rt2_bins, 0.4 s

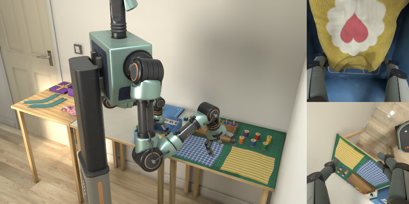R 434 -269 1049, 42 0 -91, -85 34 -40, 92, tips 0 -55 146, 12 54 147, -12 54 147. L 371 285 823, 0 0 -100, -61 79 0, 126, tips 0 73 146, 12 -73 146, -12 -75 145. Base. Camera -313 -1114 1819, 38 81 -44, 91 -42 0

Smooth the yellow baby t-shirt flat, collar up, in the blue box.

0 128 128 128 128 128 128 69 128 128 128 128 128 128 128 128 128 128 128 128 128 128 128 34 128 130 128 128 133 128 128 128 128 128 128 128
